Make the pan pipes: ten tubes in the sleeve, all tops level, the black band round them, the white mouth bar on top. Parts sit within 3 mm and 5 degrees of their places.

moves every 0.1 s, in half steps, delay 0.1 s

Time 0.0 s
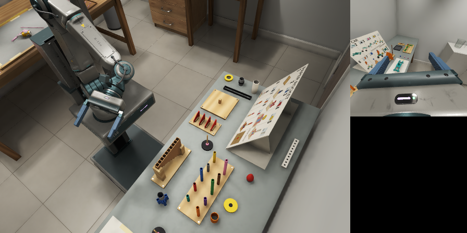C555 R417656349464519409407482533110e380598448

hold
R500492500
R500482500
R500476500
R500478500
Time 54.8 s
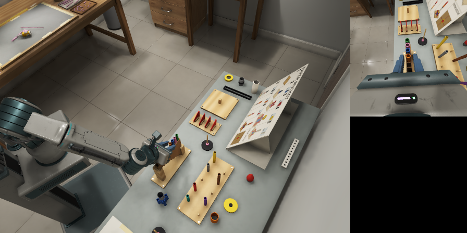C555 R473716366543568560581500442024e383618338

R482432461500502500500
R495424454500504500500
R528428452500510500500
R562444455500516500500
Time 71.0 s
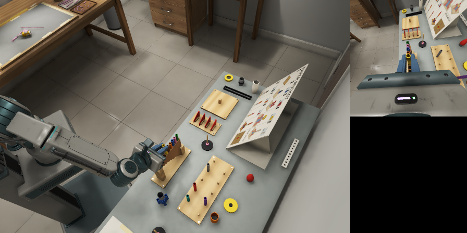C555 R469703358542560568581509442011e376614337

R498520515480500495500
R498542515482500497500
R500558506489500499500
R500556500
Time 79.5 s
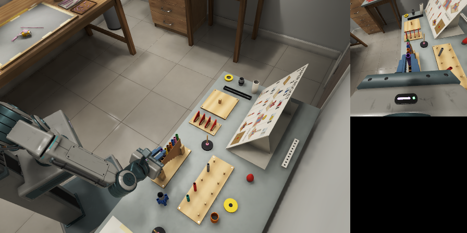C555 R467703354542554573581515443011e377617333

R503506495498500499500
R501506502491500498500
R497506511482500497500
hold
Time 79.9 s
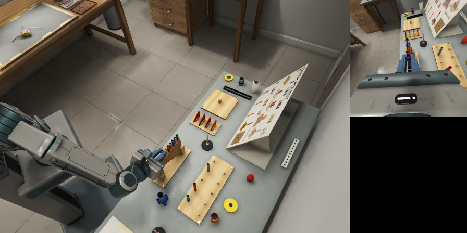C555 R467705354542556572581513443011e377617333

R499500504494500500500
hold
hold
hold
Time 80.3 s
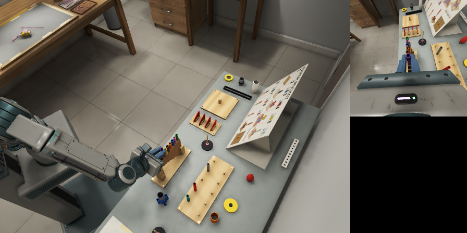C555 R467705355542560568581508442011e377615336

hold
hold
hold
hold
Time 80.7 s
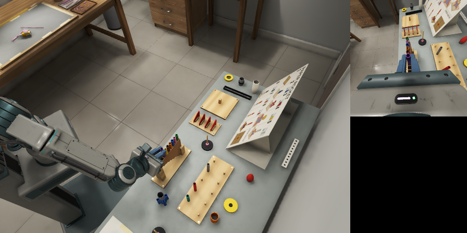C555 R467705355542560568581508442011e377615336

R500508506491500498500
R499518511482500497500
R497534511482500497500
R498546507487500500500e510508493
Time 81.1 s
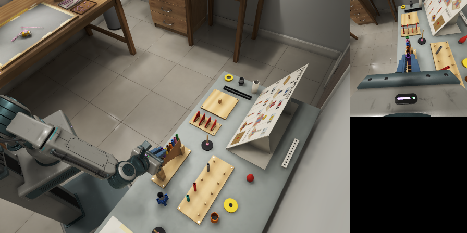C555 R467707356543563564581504442011e376614338

R501544502494500500500
R500534500
R498518501
hold
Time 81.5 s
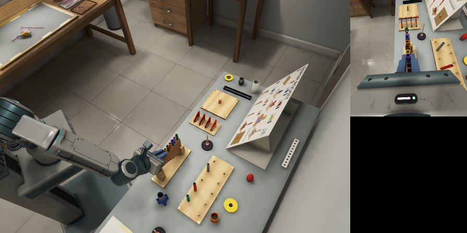C555 R466715357543567561581500442011e379616336

hold
hold
hold
hold
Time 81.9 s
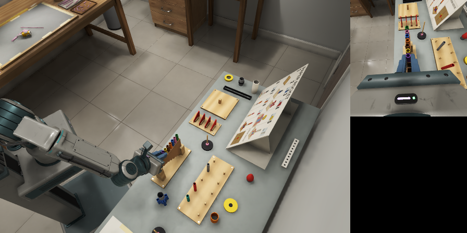C555 R466716357544567560581500442011e379616336

hold
hold
R500500500500500500513
hold
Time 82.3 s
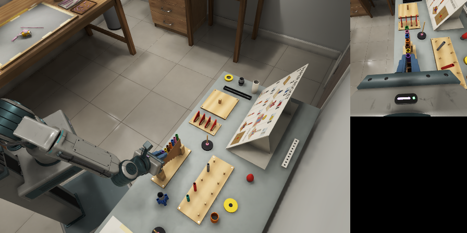C555 R466716357544567561581500442011e379616336

hold
R493484492
R485462477
R486452458500504500500
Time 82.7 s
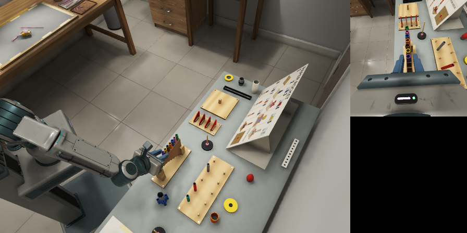C555 R466715356543567561581500442024e378616336

R496458443500510500500
R524496439500518500500
R552540443500524500500
R572568448502528499500
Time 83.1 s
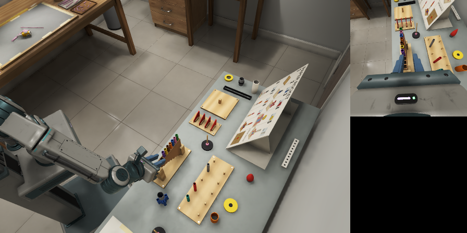C555 R466708346548567557577500436024e374613336

R576572447500530500500
R572570448500530500500
R570570448499530498500
R559560458499526498500
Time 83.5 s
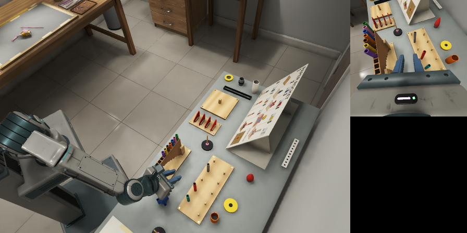C555 R481722334558566547562501422024e385625329

R541542469498520501500
R524522483
R510508493499504498500
hold
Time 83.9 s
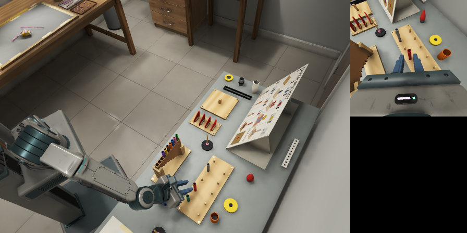C555 R491732327564567538551500414024e391633326

hold
R510510507
R523524514
R526528517
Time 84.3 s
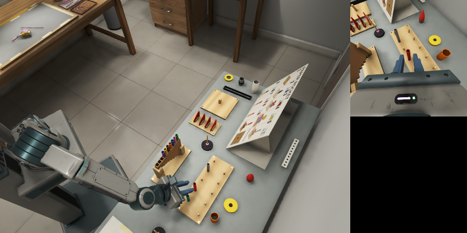C555 R491733328565566537550500413024e392634325

R523524514e515524496
R512512507
hold
hold
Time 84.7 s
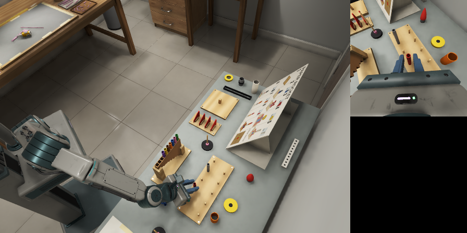C555 R496738331565566538550500413024e396639324

R500500500500500500493
hold
R500500500500500500493
R498498501500500500493
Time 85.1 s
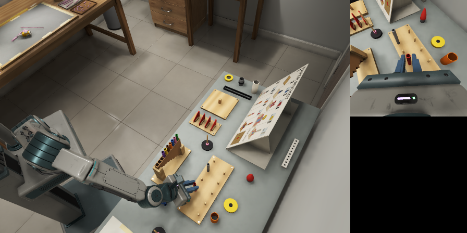C555 R496738331565566538550500413017e396639324

R498500501500500500495
R500500500
R500500500500500500496
R500500500500500500496
hold
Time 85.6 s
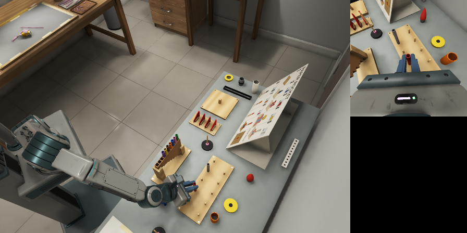C555 R496738331565566538550500413011e395639324

hold
R500474500
R498444501
R491420505500496500500
R482412509502492501500
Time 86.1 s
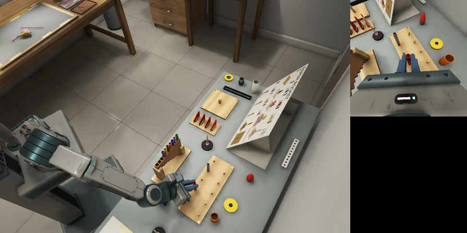C555 R496732331565566538550500413011e394636326

R462416521509482502500
R441428532515474500500
R428438538516470499500
R426440538516468499500
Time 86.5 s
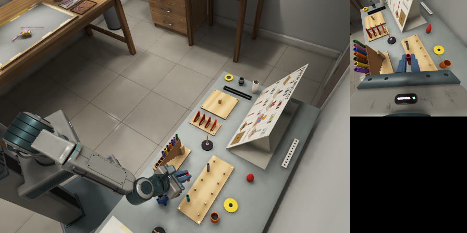C555 R488715335560564548560505420011e387625331

R424442541516466499500
R428446538516468499500
R438464537515474500500
R452486537510482499500
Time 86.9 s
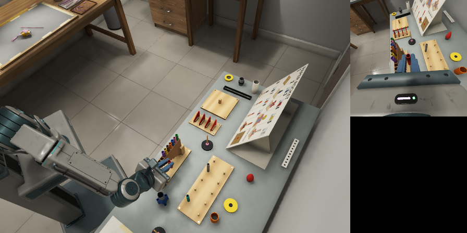C555 R473703343547557567576512436011e379619332

R468504532
R479512527e491494498
R490510515
hold
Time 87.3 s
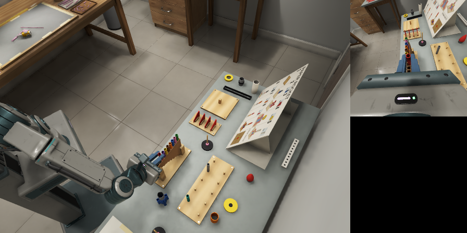C555 R465702349542554573581515443011e376617332

hold
hold
R499506504
R498512509
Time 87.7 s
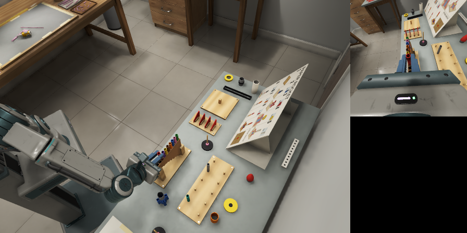C555 R465703350542554573581515443011e376617332

R498512509
R499508502
R501506496
R503506495498500501500
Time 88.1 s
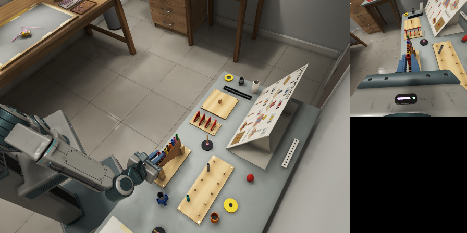C555 R464705351542554573581515443011e376617332

R501506502489500499500
R499506511482500497500
hold
R499502502496500499500
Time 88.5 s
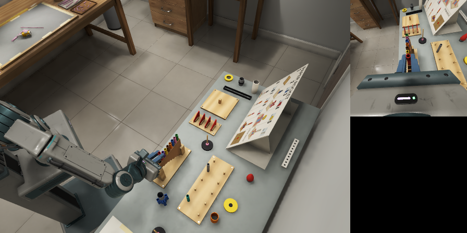C555 R464706352543559569581509442011e376616334

hold
hold
hold
hold
